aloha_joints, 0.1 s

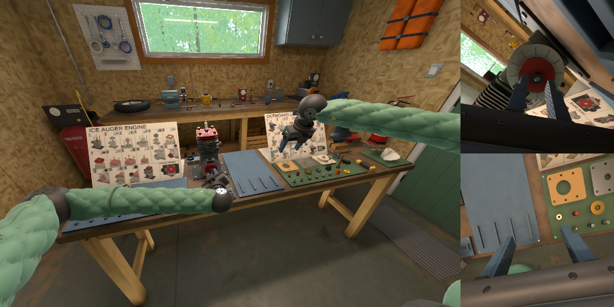R joints 122 77 -112 124 -94 80 -133, 663 -438 193, 35 0 -94, -1 -100 0, 70. L joints 77 21 -99 118 -9 -98 -52, 742 -97 64, 99 0 -14, -7 86 -50, 26. Torso joints 524. Base. Camera 149 -28 518, 83 -22 -50, -26 -97 0
[1.345, 0.365, -1.728, 2.067, -0.149, -1.713, -0.909, 0.24, 2.136, 1.351, -1.960, 2.162, -1.644, 1.390, -2.328, 0.64, 0.524, 0.000, 0.000, 0.000]

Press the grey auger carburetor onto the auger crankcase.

[1.329, 0.399, -1.698, 2.119, -0.111, -1.718, -0.894, 0.24, 2.136, 1.349, -1.960, 2.162, -1.644, 1.390, -2.326, 0.64, 0.524, 0.000, 0.000, 0.000]
